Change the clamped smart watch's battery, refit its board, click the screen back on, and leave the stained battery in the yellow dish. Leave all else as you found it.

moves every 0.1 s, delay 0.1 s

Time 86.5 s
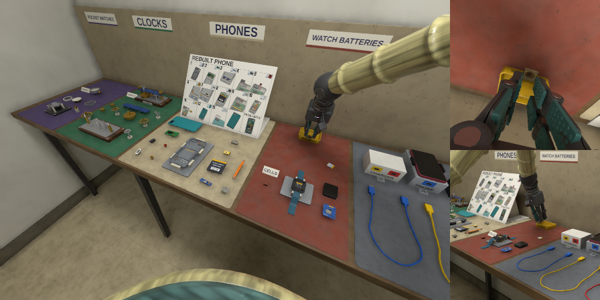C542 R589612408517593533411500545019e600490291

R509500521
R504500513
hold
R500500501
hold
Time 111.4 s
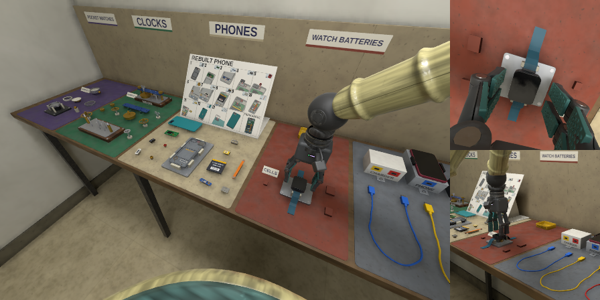C542 R558611343500600500411500545076e606475265

R490469480e501487472
R492478484e500490479
R495486490e500494488
R498494496e500498495
Re500501499
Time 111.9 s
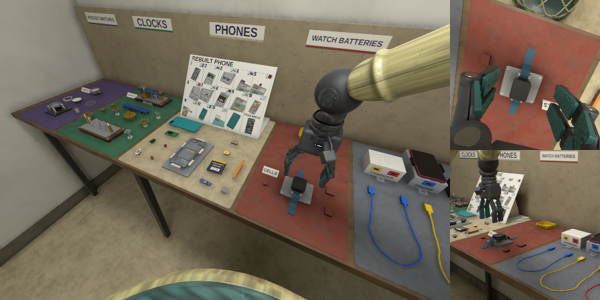C542 R554596335500600500411500545080e607469253

hold
hold
hold
hold
hold
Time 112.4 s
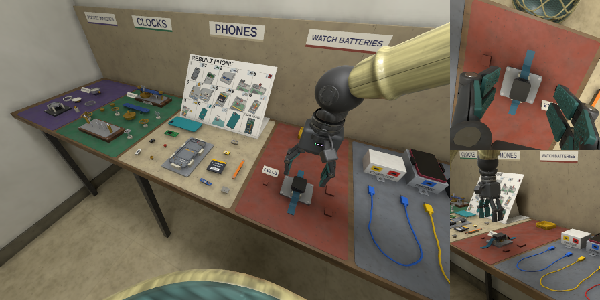C542 R554596335500600500411500545080e607469252

hold
hold
hold
hold
hold
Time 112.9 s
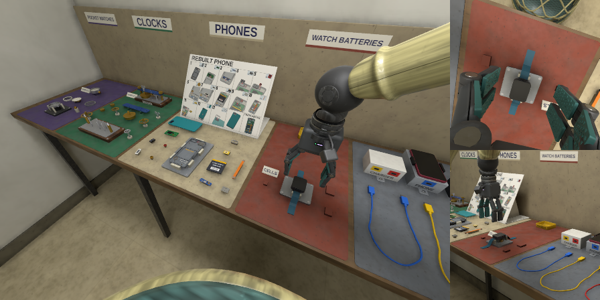C542 R554596335500600500411500545080e607469252

done
